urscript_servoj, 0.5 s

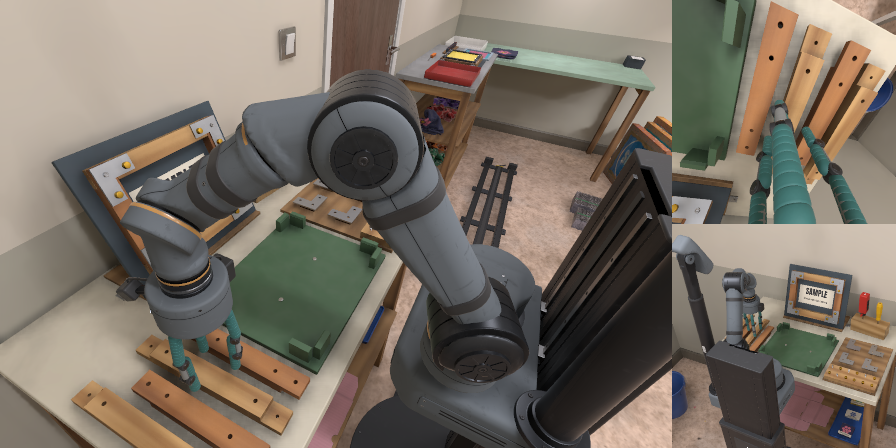R joints -85 65 27 102 -16 59 123, 415 286 39, 0 0 -100, -88 47 0, 60. Torso joints 700. Base. Camera 124 487 582, 32 -72 -62, -89 -46 7
servoj([-1.4901, 1.1257, 0.4778, 1.7764, -0.2837, 1.0365, 2.1505])
rq_move(135)
set_torso([0.700])
set_base([0.000, 0.000, 0.0000])

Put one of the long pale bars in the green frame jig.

servoj([-1.5439, 1.1963, 0.5596, 1.7642, -0.2584, 0.9559, 2.1670])
rq_move(163)
set_base([0.000, 0.000, 0.0001])
